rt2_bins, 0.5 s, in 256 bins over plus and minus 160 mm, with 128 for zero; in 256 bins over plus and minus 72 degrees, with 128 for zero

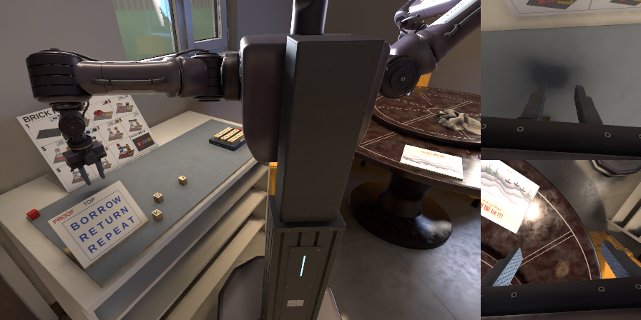R 398 -465 280, 0 0 -100, 0 100 0, 110. L 160 656 71, 1 0 -100, 74 -68 1, 38. Base. Camera -552 161 582, 84 -2 -53, -3 -100 -1

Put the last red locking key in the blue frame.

0 128 128 128 128 128 128 0 67 201 128 128 129 153 167 128 128 128
